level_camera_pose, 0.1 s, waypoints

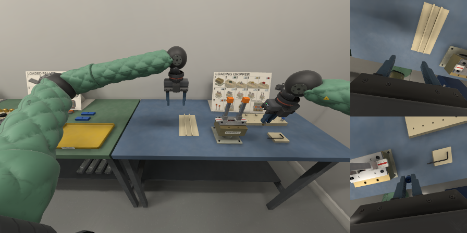R 439 345 449, 1 96 27, 100 -1 -2, 15. L 4 293 530, 0 100 0, 100 0 0, 68. Base. Camera 506, 0 58 81, 100 0 0
R610586362501596527600499498015 L501573383500600500600500500068 B500500500

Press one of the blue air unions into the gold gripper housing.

R591584358501597526600500498000 B500501500
